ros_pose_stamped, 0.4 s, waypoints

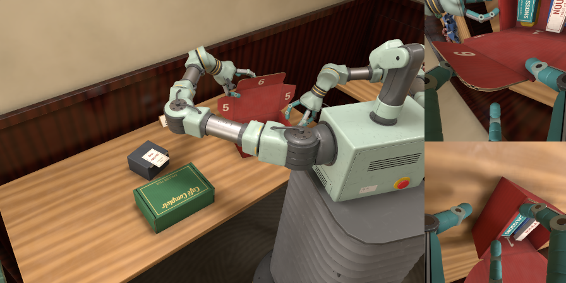R 461 -9 864, -3 44 -90, -7 89 44, 74, tips 0 -45 147, 39 24 146, -38 23 147. L 562 208 1035, 17 -77 -62, -45 50 -74, 91, tips 0 55 147, 43 -29 146, -46 -27 146. Base. Camera -578 602 1796, 72 -17 -67, -23 -97 0
right_pose: {position: {x: 0.4613, y: -0.0094, z: 0.8645}, orientation: {x: 0.035, y: -0.973, z: -0.227, w: 0.006}}
right_gripper: {position: 0.0740}
right_thumb: {thumb_x: 0.0000, thumb_y: -0.0449, thumb_z: 0.1467}
right_index: {index_x: 0.0387, index_y: 0.0242, index_z: 0.1463}
right_middle: {middle_x: -0.0380, middle_y: 0.0231, middle_z: 0.1467}
left_pose: {position: {x: 0.5625, y: 0.2084, z: 1.0347}, orientation: {x: 0.249, y: -0.864, z: 0.436, w: 0.027}}
left_gripper: {position: 0.0910}
left_thumb: {thumb_x: 0.0000, thumb_y: 0.0551, thumb_z: 0.1467}
left_index: {index_x: 0.0432, index_y: -0.0289, index_z: 0.1465}
left_middle: {middle_x: -0.0462, middle_y: -0.0268, middle_z: 0.1464}
base: {forward: 0.0000, left: 0.0000, turn_left: 0.000}

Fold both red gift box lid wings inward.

right_pose: {position: {x: 0.4605, y: -0.0086, z: 0.8543}, orientation: {x: 0.034, y: -0.976, z: -0.216, w: 0.007}}
right_gripper: {position: 0.0745}
right_thumb: {thumb_x: 0.0000, thumb_y: -0.0446, thumb_z: 0.1467}
right_index: {index_x: 0.0395, index_y: 0.0180, index_z: 0.1485}
right_middle: {middle_x: -0.0416, middle_y: 0.0210, middle_z: 0.1478}
left_pose: {position: {x: 0.5471, y: 0.2068, z: 1.0204}, orientation: {x: 0.130, y: -0.891, z: 0.425, w: -0.097}}
left_gripper: {position: 0.0916}
left_thumb: {thumb_x: 0.0000, thumb_y: 0.0527, thumb_z: 0.1467}
left_index: {index_x: 0.0496, index_y: -0.0250, index_z: 0.1465}
left_middle: {middle_x: -0.0463, middle_y: -0.0272, middle_z: 0.1463}
base: {forward: 0.0001, left: 0.0001, turn_left: 0.001}
